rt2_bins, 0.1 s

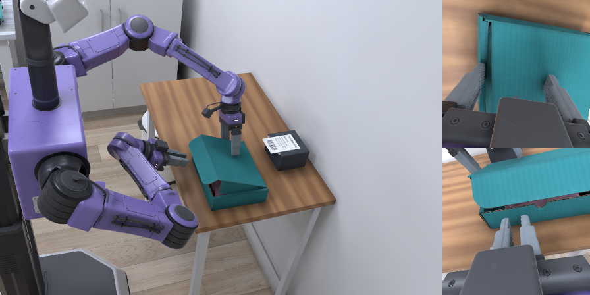R 430 47 80, 91 1 -41, 1 -100 0, 16. L 601 75 90, 2 -36 -93, 0 -93 36, 90. Base. Camera 94 -995 1151, 30 68 -67, 95 -29 13

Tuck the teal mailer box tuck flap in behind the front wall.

0 129 128 130 127 124 128 211 128 128 128 128 128 128 10 128 128 128
